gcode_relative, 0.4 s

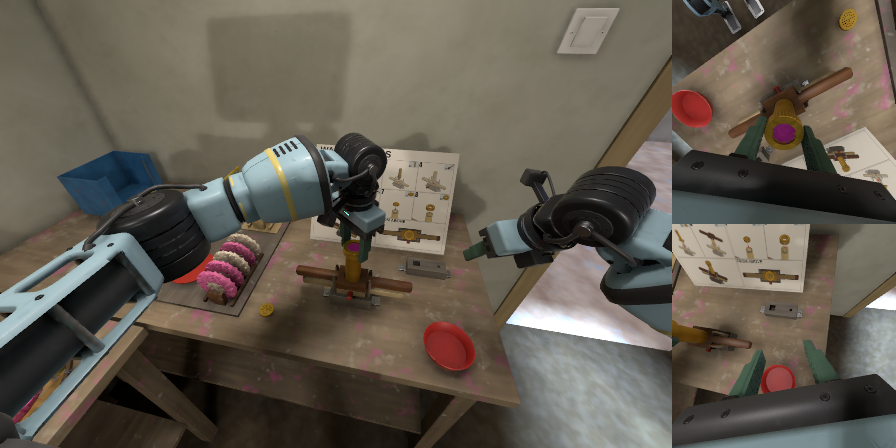R 567 -203 1023, 48 17 -86, 33 -94 0, 54. L 580 46 977, 0 -1 -100, 69 72 0, 48. Base. Camera 177 15 1369, 77 14 -63, 18 -98 0

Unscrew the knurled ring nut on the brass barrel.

T2 G91 G1 X0.4 Y0.2 Z0.2 A0.0 B0.2 C27.0 S34.0
